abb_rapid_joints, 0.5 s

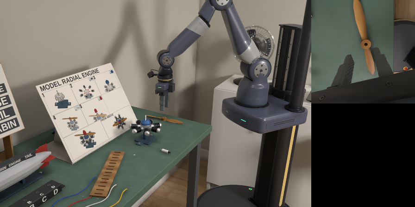R joints 19 38 96 1 46 31, 461 -133 72, 0 1 -100, -77 -64 -1, 38. Torso joints 542. Base. Camera 1161 1124 625, -43 -83 -35, -89 46 2
MoveAbsJ [18.7,38.3,95.9,0.7,45.9,31.1], vmax, fine, tool0;
g_MoveTo 38.4;
Set_torso [541.6];
Set_base [0.0,0.0,0.0];

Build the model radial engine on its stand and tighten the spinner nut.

MoveAbsJ [19.1,41.1,97.0,0.0,41.8,34.6], vmax, fine, tool0;
Set_base [0.0,-0.1,0.0];
